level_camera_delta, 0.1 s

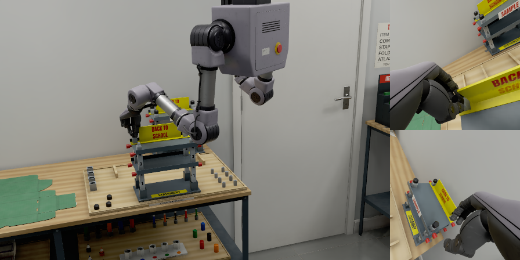R 48 488 2328, 0 100 0, -76 0 65, 38, tips 15 20 124, 23 73 125, 5 73 126, -11 40 66, -27 38 59. L -290 615 1884, -2 100 2, 52 3 -85, 13, tips 15 -31 123, 22 -59 125, 5 -59 124, -12 -43 56, -28 -40 51. Base. Camera 1738, -1 31 95, 100 4 0

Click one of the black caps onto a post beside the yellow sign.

R501500500500500500501t500500500i500500500m500500500r500501499l500500500 L504509498499500498487t508451469i498528486m500525485r500500500l500501501 B500500500
